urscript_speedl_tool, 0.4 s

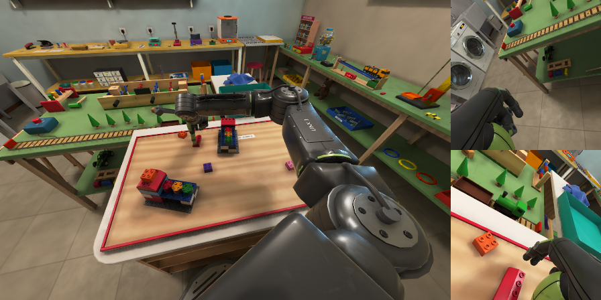R -128 427 521, 1 100 0, 4 0 100, 83, tips 15 -2 124, 23 95 126, 6 96 125, -10 40 66, -21 39 60. L -610 356 127, 3 100 -3, 71 -4 -70, 33, tips 15 -14 110, 15 -80 111, 6 -44 74, -10 -41 66, -22 -40 59. Base. Head -36 45. Camera 486, 0 71 70, 100 0 0

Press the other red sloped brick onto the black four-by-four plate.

speedl(in_tool([0.004, 0.002, 0.040, 0.00, 0.00, 0.00]), a=5) # right
rq_move(58) # right
set_thumb([0.001, 0.012, 0.000]) # right
set_index([0.000, -0.011, 0.000]) # right
set_middle([0.000, -0.012, 0.000]) # right
set_ring([0.000, 0.000, 0.000]) # right
set_little([0.000, 0.000, 0.000]) # right
speedl(in_tool([0.000, 0.001, 0.000, 0.00, 0.00, 0.00]), a=5) # left
rq_move(165) # left
set_thumb([0.000, 0.000, 0.000]) # left
set_index([0.000, 0.000, 0.000]) # left
set_middle([0.000, 0.000, 0.000]) # left
set_ring([0.000, 0.000, 0.000]) # left
set_little([0.000, 0.000, 0.000]) # left
set_base([0.000, 0.000, 0.000])
set_head([0.00, 0.00])
